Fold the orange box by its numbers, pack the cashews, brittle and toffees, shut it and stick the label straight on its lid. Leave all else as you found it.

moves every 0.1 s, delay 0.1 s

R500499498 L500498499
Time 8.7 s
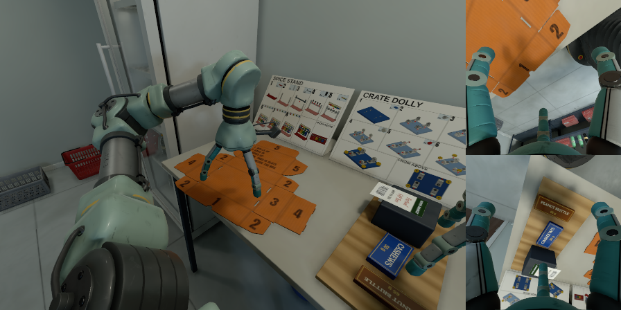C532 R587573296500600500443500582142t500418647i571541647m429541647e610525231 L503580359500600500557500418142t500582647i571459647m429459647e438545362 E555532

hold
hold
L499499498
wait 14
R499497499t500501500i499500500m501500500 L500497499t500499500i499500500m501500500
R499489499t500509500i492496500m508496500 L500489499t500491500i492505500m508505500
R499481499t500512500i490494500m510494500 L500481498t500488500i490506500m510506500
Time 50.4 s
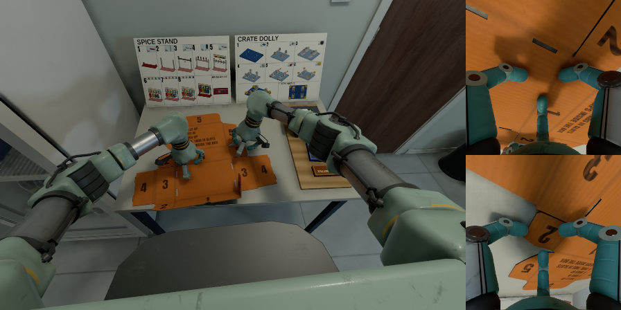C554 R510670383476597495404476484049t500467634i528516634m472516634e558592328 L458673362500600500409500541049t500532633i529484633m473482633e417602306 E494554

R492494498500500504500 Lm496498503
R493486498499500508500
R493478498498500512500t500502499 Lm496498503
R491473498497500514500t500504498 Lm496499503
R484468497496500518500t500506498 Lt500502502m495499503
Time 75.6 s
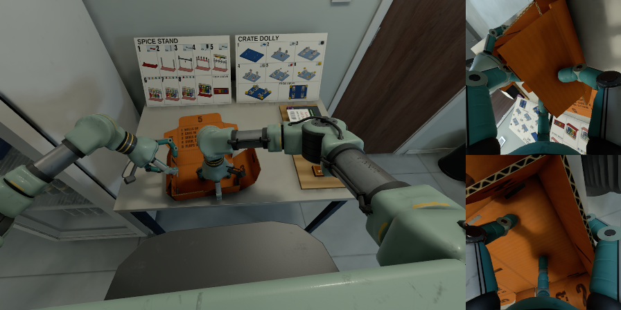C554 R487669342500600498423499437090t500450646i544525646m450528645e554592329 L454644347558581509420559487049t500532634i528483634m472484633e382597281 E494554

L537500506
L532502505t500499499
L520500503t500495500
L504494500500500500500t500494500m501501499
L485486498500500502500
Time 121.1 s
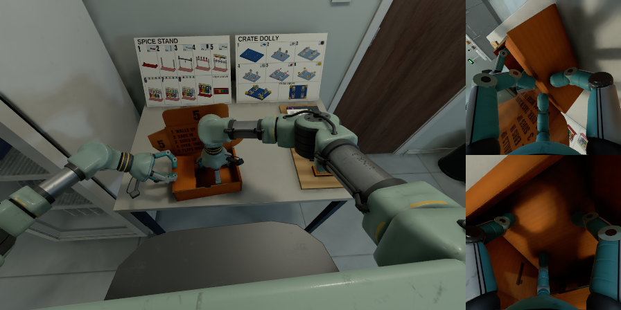C554 R486669354499600499424499435090t500447646i547526647m454526647e549588330 L451656346574566513435575488027t500520631i516488630m478487630e381603274 E494554

L509500501495500528500i503501502m497499502
L509505501495500528500t500499500i503500502m497499501
L507512501496500524500m498499501
L505520501497500520500i503500502
Rm501500500 L505525500496500520500t500499501
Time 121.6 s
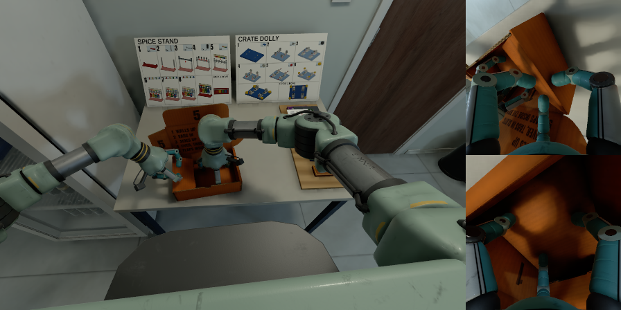C554 R486669354499600499424499435090t500447646i546526647m454526647e549589330 L452658346544590508412544484031t500522631i516488630m474486632e383594286 E494554

L505527500496500523500i503501502m499499500
L505525500495500526500
L504522501495500526500
Rt500500501 L503514501497500520500m501500500
Ri493507501m501500501 Lt500497499i500503500
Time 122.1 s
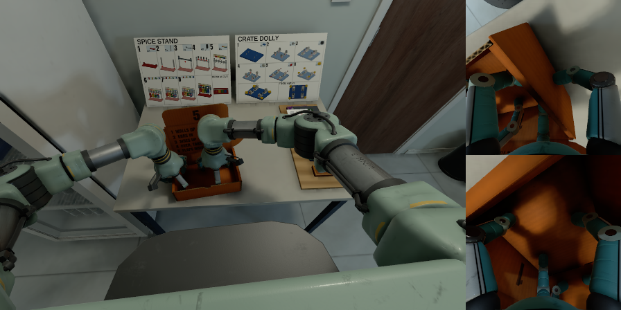C554 R486669354499600499424499435090t500447646i546526646m454527646e548588330 L453668346512599501402512482036t500524633i519486632m473485632e394594297 E494554

L500504500t500495498i498505499m503502499
Lt500494497i497506498m504503498
Rt500499500m502499501 Lt500493498i496506498m504503498
Ri493506502 Li496507498m504503498
Rt500498500 Lt500489496i492509495m508506496
L499502499500500498500t500489495i491510494
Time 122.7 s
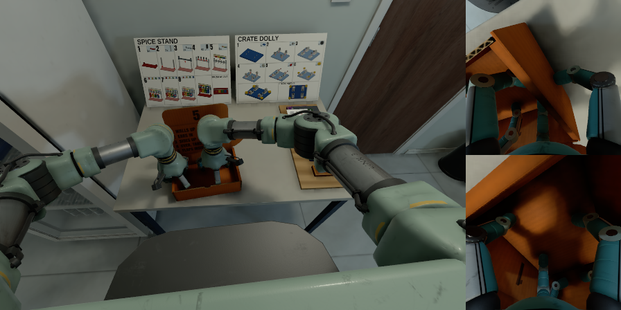C554 R486669354499600500424499435090t500448647i546527646m454527646e548588330 L453668346505600501402505482034t500524633i518485631m476485631e398593301 E494554

L499502499500500496500i491510494m508506496
Ri493505502 L499501500501500495500t500488494i492510494m506506496
L499501500501500495500i492510494
L499501500501500495500t500488494m505507496
Rt500498500 L500500500501500495500t500488494i492511493m506507496
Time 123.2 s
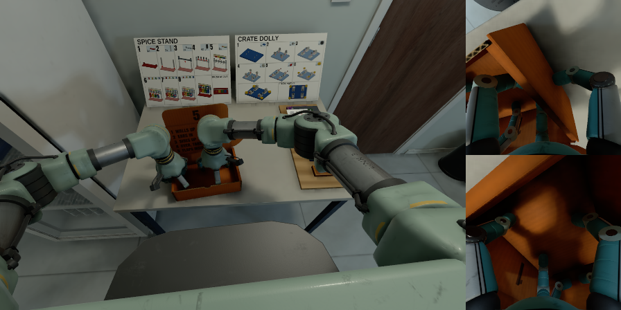C554 R486669354499600500424499435090t500448647i546527646m454527646e548588330 L452668346510600502402510482027t500522632i514486630m482486629e396594299 E494554

L500500500501500494500
L499500500501500494500t500487493i492511492m506508495
Rt500498500 L499500500501500494500
L499499500501500495500t500486493i492512492m506508495
L500499500501500495500
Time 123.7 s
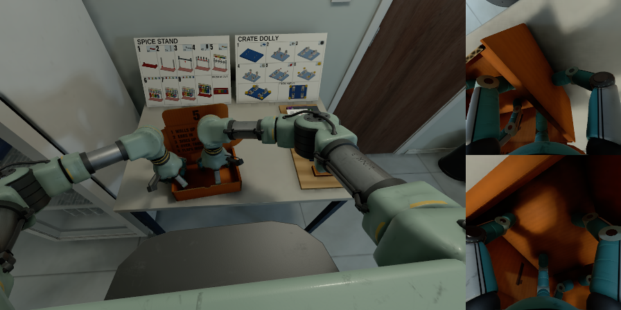C554 R486669354499600500424499435090t500447647i546527646m454526646e548588330 L452668346517598503403517482024t500521632i511487629m484487629e393595296 E494554

L500499500501500495500t500486492i492511491m506508494
L500499500501500494500
Ri493505503 L500498500501500492500t500486491i492511491m506507494
Rm502500501 L500498499502500488500
L499497499503499484500t500482491i489512491m509509494
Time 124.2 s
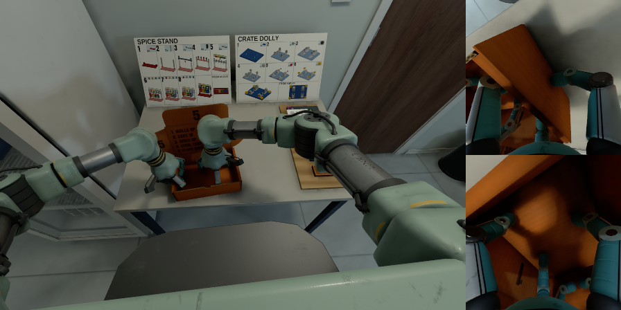C554 R486669354499600500424499435090t500447647i546527646m454526646e549588330 L452668346524597504405525483017t500519631i508489628m487489627e391596293 E494554

L499497499503499481500t500482491i488512490m509509494
L499496499503500483500i489512490m509509494
L501496500502500488500t500483490i490511489m508508493
Rt500501500
hold
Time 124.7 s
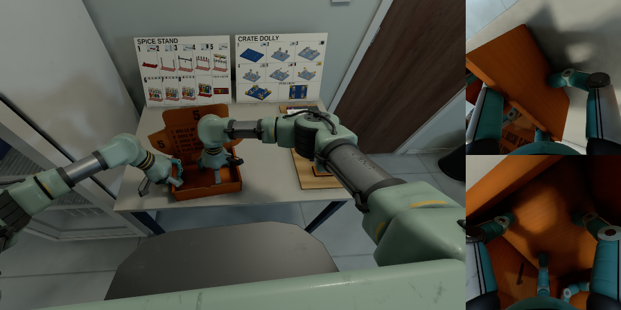C554 R486669354499600499424499435091t500446647i546527647m454526647e549588330 L451668345543590508412544484012t500517631i505490628m490490627e386598285 E494554

L502497500501500497500
Ri492506502
Rt500501500
L502498500
Rt500502500i492506501 L502502500
L502508500
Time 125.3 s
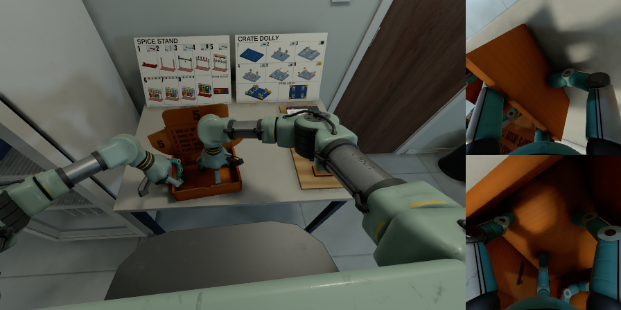C554 R486669354499600499424499435091t500446647i546527647m454527647e549588330 L451668345543590508412544484012t500517631i505490628m490490627e386598285 E494554

L502512500
L502515500
L502518500
L502519500
Rt500499500i494506502 L502521500
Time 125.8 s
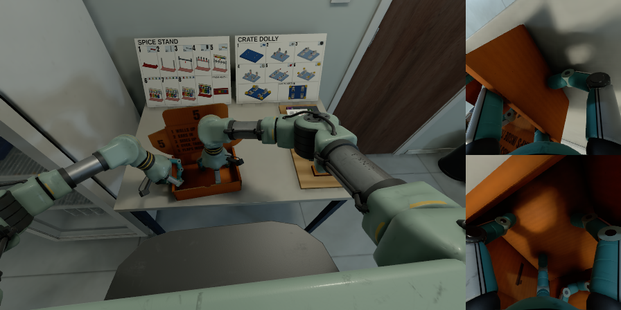C554 R486669355499600500424499435089t500448647i545526646m453526647e548589331 L451669347543590508412544483012t500516629i504489627m491489627e386599287 E494554

Rm504500500 L502522499
Ri495506502 Lt500485494
Rm505500500
Ri496507502
hold
Ri497507502
hold
Ri498507502
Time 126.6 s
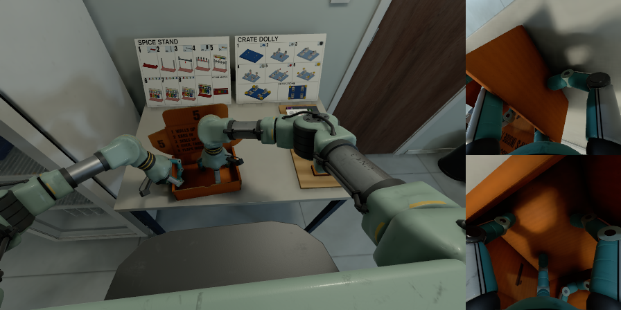C554 R486669355499600500424499435089t500447647i544526646m454527646e548589331 L450669348542590509411543483012t500515627i504489627m491488626e386599288 E494554

Rm505500500
L502519500500501497500t500487496i492511491m507509494
Ri499508502 L503515500499501500500t500495500i499507497m500506499
Rm504500501 L503511500499501502500t500506504i511500503m492501504
L504507500498501504500t500510506i516497506m488498507
Rm503499501 L504502499498500506500t500511506i517496506m487498507
Ri498507502m501498501 L501494499499500508500t500508503i514497504m489498504
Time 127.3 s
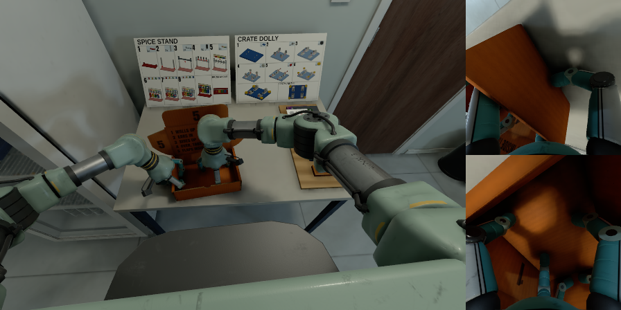C554 R485669354499600499424499435089t500447646i547527646m457528646e548589330 L452671346538592506409538483026t500521631i515488631m482488631e388599288 E494554

L500492498499500507500t500506502i506500501m495500501
Rm499497501 Lt500501500i501501500m500500499
Rm498497501 L501490499499500506500t500498499i498501499
Ri496506502m498497501 L502479498497500515500
Rm497497501 L501466497497500518500
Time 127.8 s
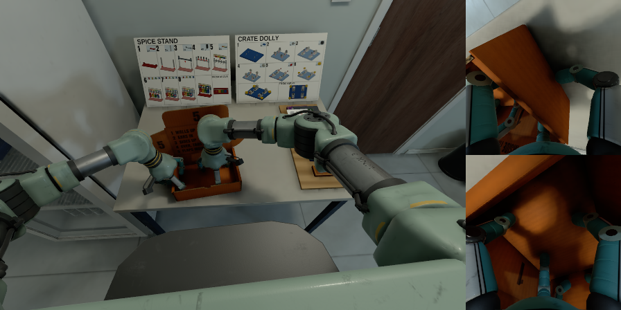C554 R486669354499600500424499435089t500447646i547527646m457527646e549588330 L452668345528596505406529482037t500527633i523487633m477487633e389596291 E494554

L498461496498500511500
Rm496497501 L495465495500500497500
L492475494503500483500
Rm495497501 L491485495505500472500
Rm495497501 L491495496506500467500
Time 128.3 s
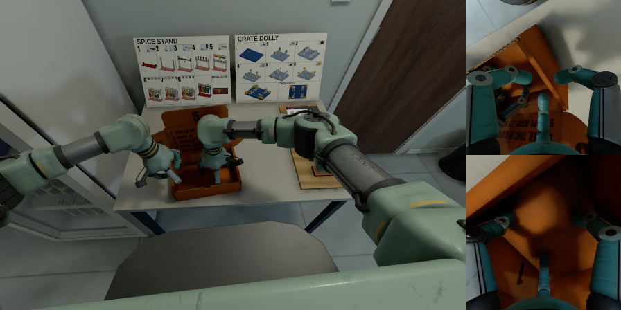C554 R485669354499600499424499435089t500447646i546527646m456527647e548588329 L450654343527596505405527482036t500526632i522487632m477487632e386588294 E494554

L493499499506500471500
Rm494497501 L496501501504500482500
Rm494498501
hold
Rm493498501
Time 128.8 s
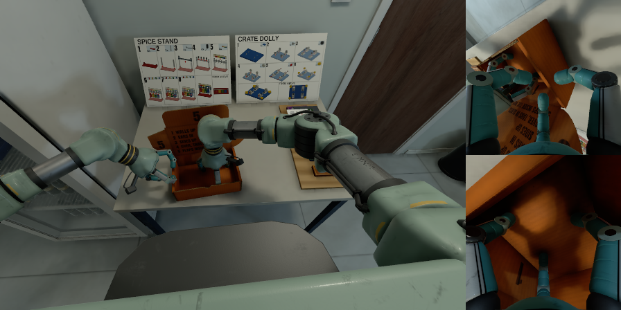C554 R486669354499600499424499435089t500447646i546526646m455526647e549589330 L449653343555583510418556485036t500526632i522487632m477487632e378593280 E494554

hold
hold
hold
Rm498499500 L500504501500500498500
L500508501501500496500
Rm499500500 L501512501
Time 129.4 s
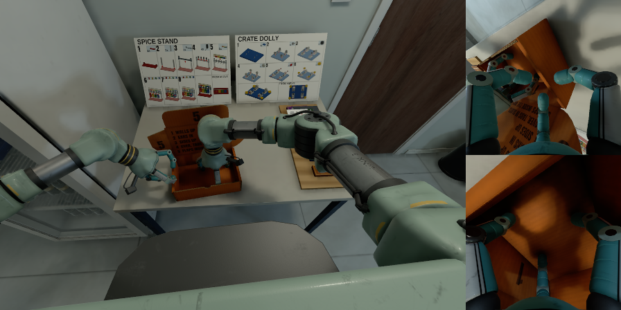C554 R486669354499600499424499435091t500447646i546526646m452526647e549589330 L449654343556582510419557485036t500526632i522487632m477487632e378593280 E494554

L501514500
Rm500500501 L501514500
Ri497507503 L500517499m500501501
L500516498499501501500i499502501
Rm501500501 L500513497m499503504
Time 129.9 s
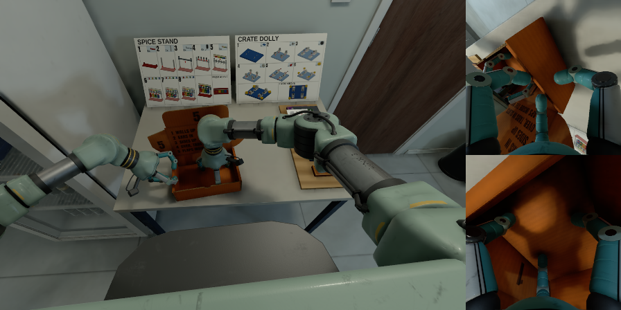C554 R486669354499600499424499435091t500447646i546527647m452526647e548589330 L449657345559580512421560486037t500526632i523484632m480484629e379596279 E494554

L501503496498501502500i499505501m498504505
Rm502500500 L501493496498501504500i499506501m498504506
Ri498507502m503500500 L500484496498501504500m498505506
L498478498498500504500i500505500m498504503
L488473505499500503500m500501499
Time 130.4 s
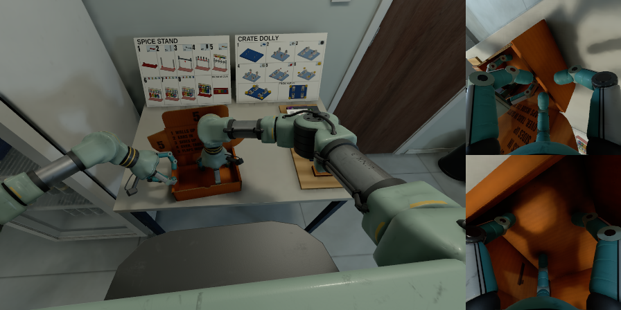C554 R486669354499600499424499435091t500447646i547527647m453527646e548588330 L449655343556582510419557486035t500526632i522488633m477488635e378595279 E494554

Ri497507501m503499501 L477475511499500503500i500499499
L464478519499500503500m501499498
Ri497506501 L459482522i500497500
L469488517
Ri496506502m504499501 L484493510500500501500i500499500
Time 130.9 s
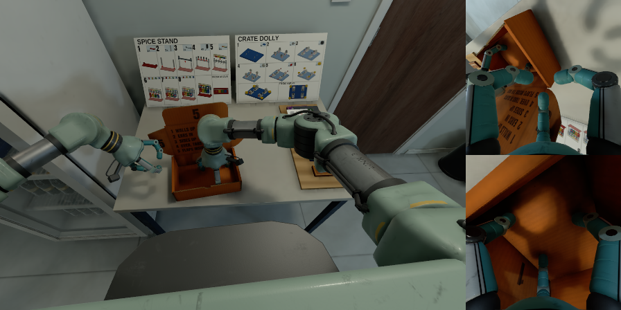C554 R486669354499600499424499435092t500447646i547527646m453527646e548588330 L437645349553584509417554485034t500526632i522488633m479488633e376587281 E494554

hold
hold
Lm499499500
Rm505499501
R502515496i495506502 L489498502502500502500t500507501i507496502m491495502
R502517496 L468495506506499505500t500510506i514492511m483491510
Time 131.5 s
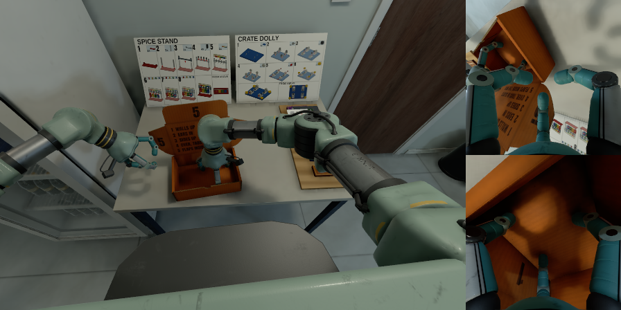C554 R486669354499600500424499435092t500447646i547527646m453527647e549588330 L434644351552585509417553485035t500526633i522487633m478487633e375586281 E494554

R503518496 L453493513510498507500t500514511m481490512
Ri494505502 L452493521511498507500m483491510
Rm506499500 L463495533510498503500m495497504
L478497546508498499500t500504502m504502499
L491498555506499495500t500501499m507504498
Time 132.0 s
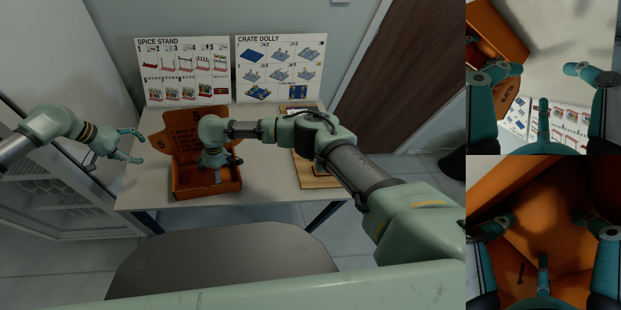C554 R486669354499600500424499435092t500447646i547527646m453526646e549589330 L417642360546586522413549490071t500541644i536479643m458476646e373584279 E494554

Rt500501501 L500499556505500491500t500500499
Ri493505502 L514500547506501490500
R503518496m507499501 L532500532507502490500
L540500512507502492500e513512507
Ri492505502 L536500494507503495500e499511491
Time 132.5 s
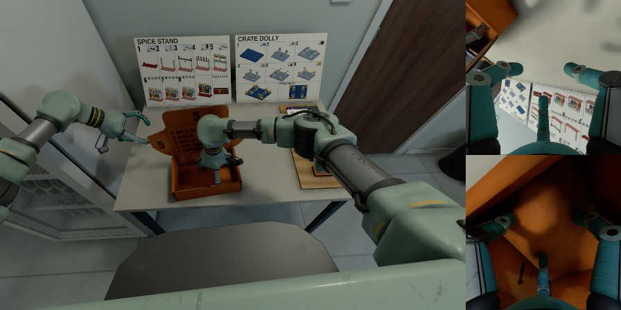C554 R486669354500600500424500435092t500447647i547527646m453527646e548588330 L422642379557577529420560496067t500542644i536479643m464479644e385588292 E494554

L527499479507504496500e487509479
L521499467507507497500
Rm507498501 L522499463507510497500
Ri491504503 L527499466508512497500
Rm508498501 L533498476508515496500
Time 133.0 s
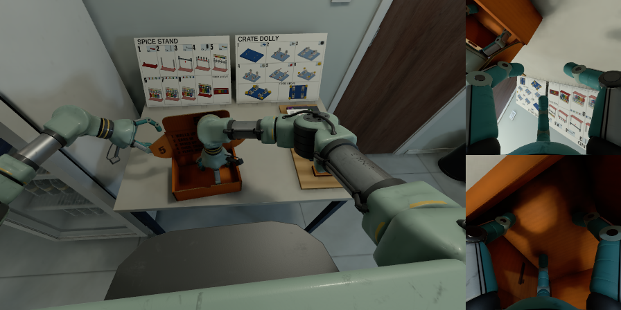C554 R486669354499600500424500435092t500447647i547527646m453527646e548588330 L434642369564571531424564510066t500542644i534480644m464479644e381592285 E494554

L537498487507516496500i503499500
Ri493502502m506498501 L541498498506515496500i504498500
Rt500504499i492497500m508496500 L542499508504511497500i505497501
Rt500508499i488494499m511494499 L539500516i506494502
Rt500510499i487494499m513494499 L531499523i505493502
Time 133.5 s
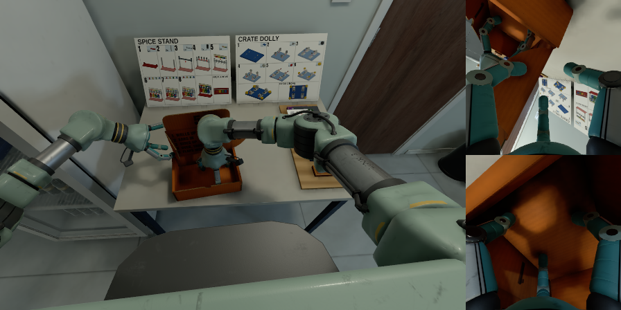C554 R486669354499600500424499435091t500447647i548526646m454526646e549589330 L449641366573564523432566531066t500542644i536483643m464479644e384597285 E494554

Rt500508500i488495501m510495500 L520499528i502494501
Rt500506500i491496501m505497500 L510499529i499496501
Rt500504500i493498502m502499501 L505499525i497497500
Rt500503500i494498502m501500501 L502500515i496499500
Rt500502500i495499502m500501501 L498500497i495500500
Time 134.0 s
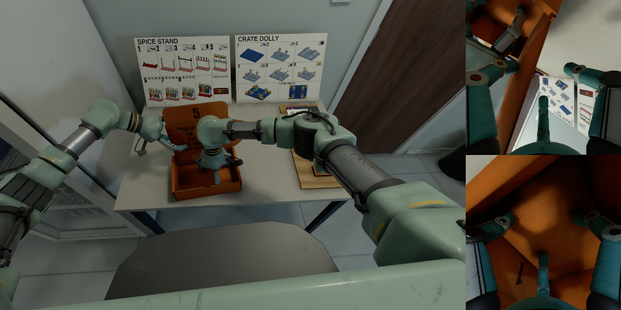C554 R485669354499600501424500435088t500448646i548526645m458524645e548589330 L456641376573564522432567531071t500542644i541476644m464479644e394597295 E494554

Rm499501501 L493500475498498500500i494501500
Rt500501501i496499502 L482501463497496501500i493502499
Rm498501501 L468500464497495502500
Ri496499502 L458500467495493506500i496503499
L453499467490492510500i497503499e465476473
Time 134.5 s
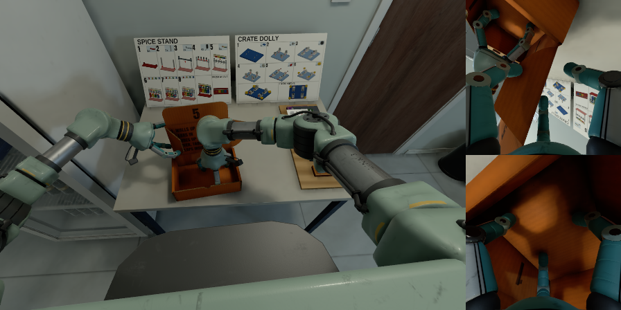C554 R485669354499600501424500435088t500448646i548526645m458524645e548589330 L449641366571566524430566526067t500542644i535477644m464479644e386597287 E494554

Ri497500502m498502501 L462499464486489514500i501502500
L478499461482487516500i502501500
L494500456481485518500
L505500453480483519500
L510501448480481520500
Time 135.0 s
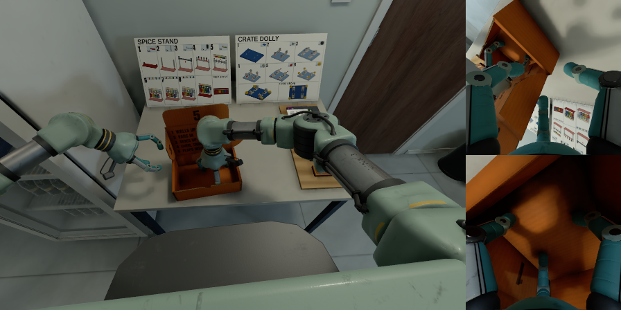C554 R486669354500600501424500435088t500448646i548526644m458524645e548589330 L436642349551584518415552499066t500542644i535480643m464479644e373587278 E494554

Rm497502501 L513501443480480521500
L510501451484482518500
L506500470
L503500488495495505500
L501499498
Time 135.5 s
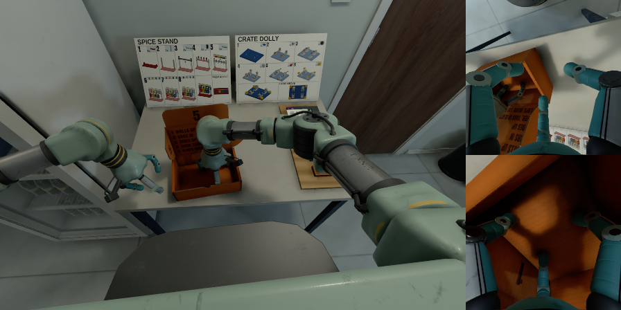C554 R485669354500600501424500435088t500448646i548526644m458524645e548589330 L439643330526596507409527469066t500542644i535480643m464479644e371579280 E494554

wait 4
L501500501
hold
hold
hold
R505498497500500500500t500506500i490496502m504498501 L517502497497490504500t500504503i504497503m497498503
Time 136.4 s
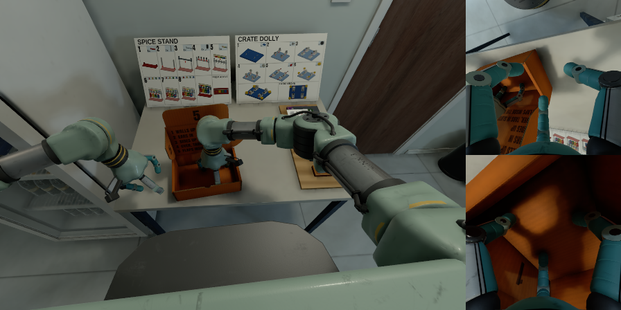C554 R485669354500600501424500435088t500448646i548526644m458524645e548589330 L439643329525597506409526468066t500542644i535480643m464479644e372579280 E494554

R506479498499501499500t500517498i477488499m517490498 L533505494495480509500t500511503i511494503m490494503
R507461499499502500500t500529494i463480491m534482491 L548506497495475513500m491495502
R510446499500504502500t500537486i457475478m542476478 L553505502497477515500
R521445496499510505500t500521491i476486486m524486486 L554505507498481514500
R532449495498516508500t500481503i523514506m477514506 L552506511499486513500t500501500
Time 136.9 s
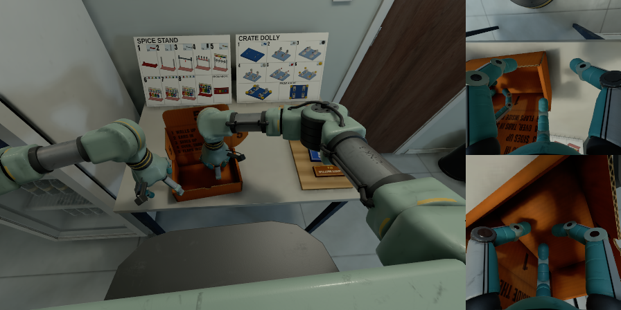C554 R488660352500600500422499437018t500478640i512507637m488507637e553582331 L452645327512599505417512446088t500552647i545474646m455474647e384580292 E494554

R539461498497519511500t500472508i530519512m470519512 L544507519499491509500
R532476501497515509500 L530505519
R519490501498509505500
L504500505
R500499499
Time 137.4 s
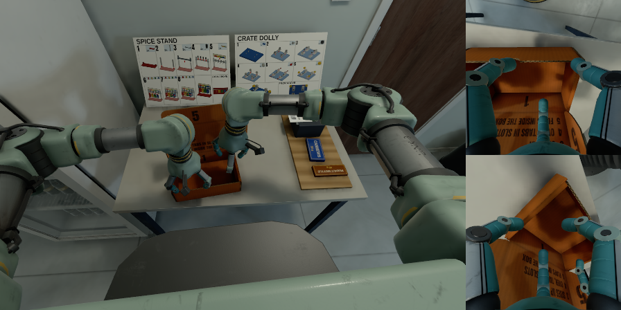C554 R499645352487599498412488455064t500459644i534520643m465520644e571574332 L467648334498600504423501436089t500553647i546474646m454474646e402580309 E494554

hold
hold
hold
R520496507500506506500 L507501523499500500500
R537493515499512512500 L511506543498500499500
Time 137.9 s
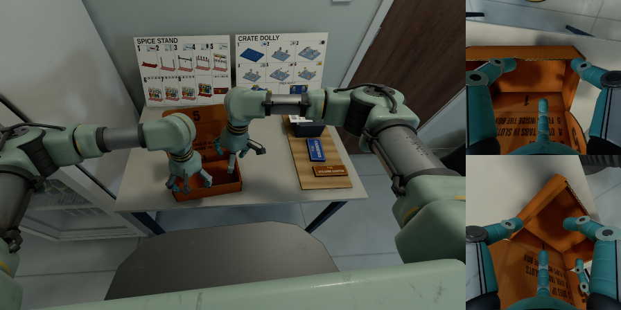C554 R500645352487599498411488456066t500458644i535520643m464521644e573574332 L468648334499600504423502436089t500553647i546474646m454474646e403580309 E494554

R550493524499515516500 L511520542
R551494529499514516500 L509534524
R549496534500513516500 L505541508499500500500
R547496537501511516500 L502539502500500500500
R546497541502509516500 L499533500
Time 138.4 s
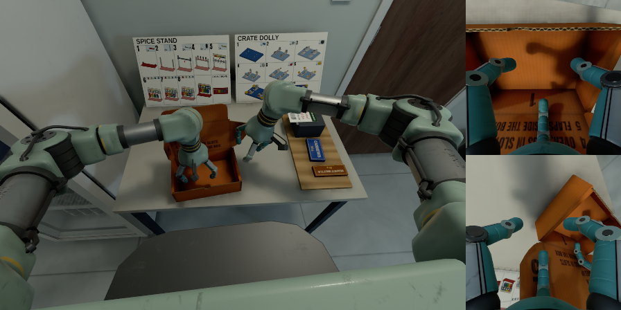C554 R516643362468595501409469473066t500458644i535520643m464521644e593577323 L471658347500600501424500436089t500553647i546474646m454474646e411586311 E494554

R544498541502507516500 L499528499
R531499530502505511500 L499523499
L499519499
L499515499
R500498500 L498516497i500498501
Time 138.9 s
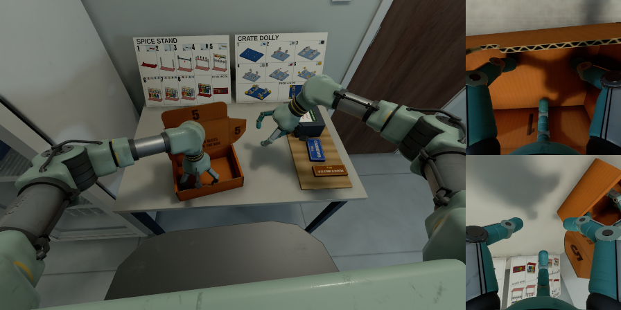C554 R532643377451587506414452481066t500458644i535520643m464521644e602581317 L471669348500600501424501436089t500554646i546475646m454474646e414593309 E494554

L497516497i500497502
Lm500499501
Li501496502
Lt500498501m500498501
Li501495502
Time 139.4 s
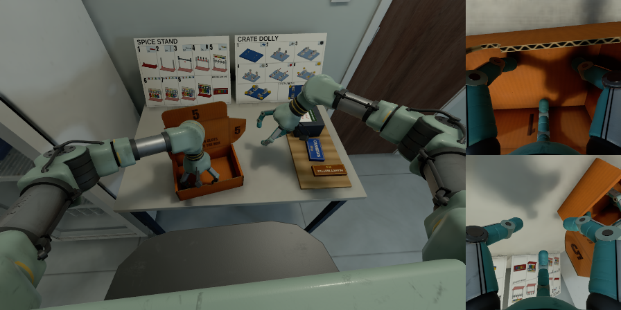C554 R532642379451587507414453481066t500458644i535520643m464521644e602581318 L471669350500600501423501436089t500554646i546476645m454475646e414594311 E494554

Li501495503
Li501494503
Lt500498501
R497499501 Lt500497501m500497501
R496499502 Li501493502
Lt500497501
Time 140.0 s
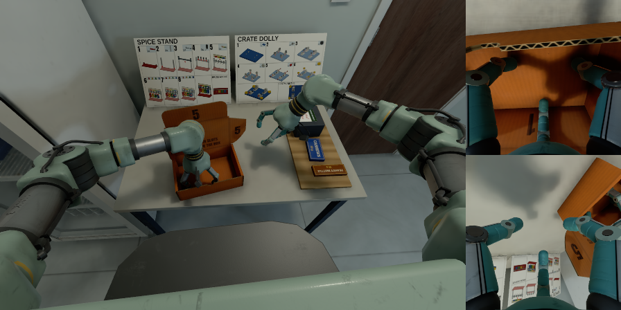C554 R532642379451587507414453481066t500458644i535520643m464521644e602581319 L471669350501600501424501436089t500554646i545476646m454474646e414594311 E494554

R498500501 L498517497i501492502
hold
Li502492502
hold
R499500505500499500500 Li502491502
R495500521500495501500 Lm500497501
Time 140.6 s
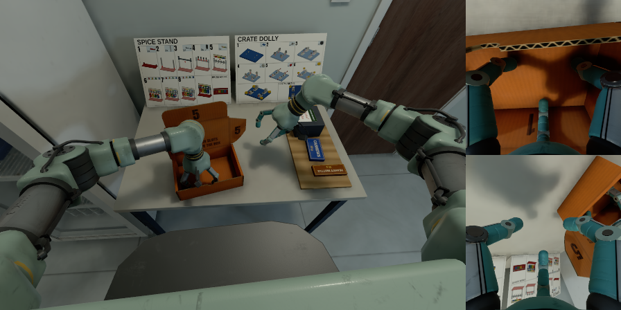C554 R531642379451587507414453481066t500458644i535520643m464521644e601581319 L471669350501600501424501436089t500553647i545475646m454474647e414594311 E494554

R490499537500491502500
R485499545500492504500 L498518498i502490502
R483499544500496505500
R483500539500499506500
R484500531500500507500 Li503489501
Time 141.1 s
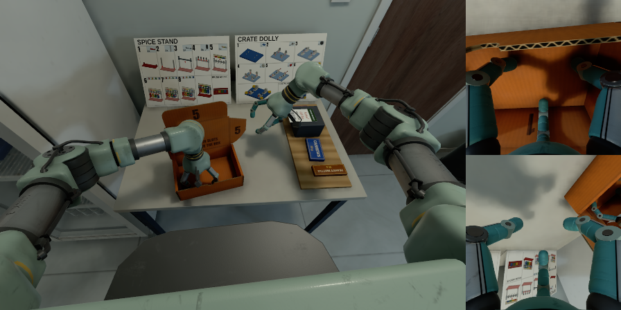C554 R527642394446584502419448473066t500458644i535520643m464521644e585582327 L471669350501600501423501436089t500553647i545475647m454474647e414594311 E494554

R484500524501500507500
R484501518501501507500
R475501509502500507500 Li503488501
R463501498503498508500
R465501486503497507500
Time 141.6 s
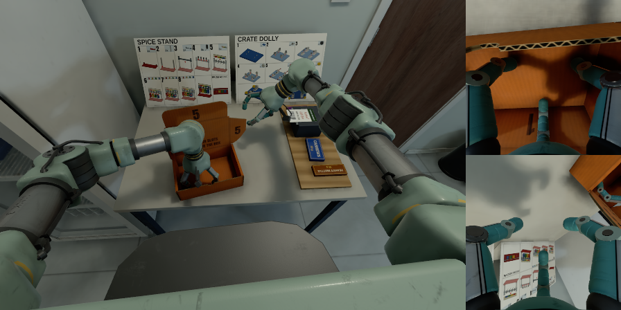C554 R518642403437577503425440472066t500458644i535520643m464521644e563580333 L471669350501600501424501436089t500553647i545475647m454474647e415594311 E494554

R479500477504497506500 Li503488501
R493500471504496505500e551518482 Li503487501
R498499464505494505500
R496499460505490506500 Li504487501
R489499460505488506500i501501500 Li504487500
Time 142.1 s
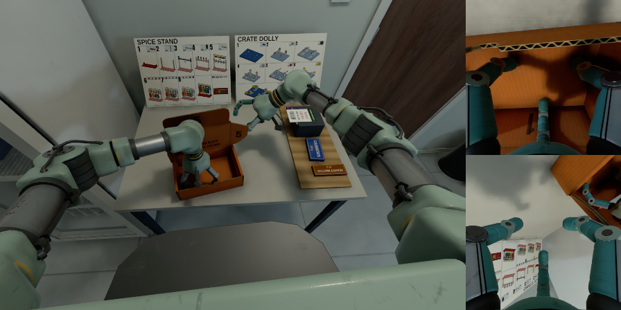C554 R510642392431572504432436463066t500458644i535519643m464521644e577588327 L471669350501600501424501436089t500553647i545475647m454473647e414594311 E494554

R481498465504486506500i501502500 Li504486500
R472498474504484506500i503503500 Lm499497500
R465498482504485506500i504503501
R460499491503489505500i504504501
R458500498501494503500i505506502
